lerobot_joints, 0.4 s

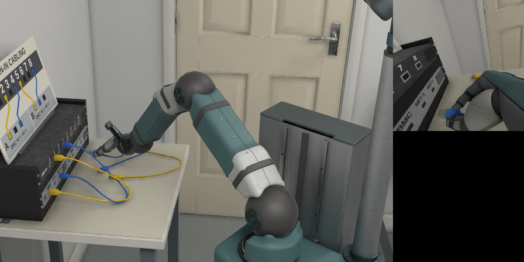R joints 104 51 88 -18 71, -85 -739 53, 41 -71 -57, -89 -45 -8, 2, tips 14 34 124, 16 58 125, 7 45 63. Torso joints 595. Base. Camera 997 560 949, -69 -57 -44, -64 77 1
{"j1.pos": 103.9, "j2.pos": 51.2, "j3.pos": 87.5, "j4.pos": -18.2, "j5.pos": 71.0, "grip.pos": 2, "thumb_x.pos": 13.8, "thumb_y.pos": 34.3, "thumb_z.pos": 124.1, "index_x.pos": 16.0, "index_y.pos": 58.1, "index_z.pos": 125.1, "middle_x.pos": 6.6, "middle_y.pos": 44.7, "middle_z.pos": 63.0, "t1.pos": 595.4, "forward.pos": 0.0, "left.pos": 0.0, "turn_left.pos": 0.0}

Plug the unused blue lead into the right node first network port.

{"j1.pos": 104.2, "j2.pos": 51.2, "j3.pos": 87.5, "j4.pos": -18.2, "j5.pos": 70.9, "grip.pos": 0, "thumb_x.pos": 17.3, "thumb_y.pos": 55.3, "thumb_z.pos": 116.1, "index_x.pos": 19.6, "index_y.pos": 37.8, "index_z.pos": 116.3, "middle_x.pos": 6.6, "middle_y.pos": 44.8, "middle_z.pos": 63.7, "t1.pos": 595.4, "forward.pos": 90.2, "left.pos": -2.9, "turn_left.pos": -4.0}
